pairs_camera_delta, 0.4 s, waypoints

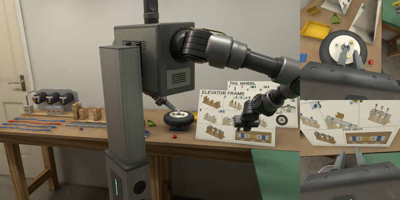R 477 150 1347, 11 49 86, 99 -2 -12, 30. L 148 53 1665, 78 63 6, -15 27 -95, 20. Base. Camera 1444, -5 -96 -27

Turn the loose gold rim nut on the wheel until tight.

R: position x=+0 y=+0 z=+0 | L: position x=+3 y=-13 z=-6 rotation rx=-2.0 ry=-24.4 rz=+3.2 | base forward=+0 left=+0 turn_left=+0.0
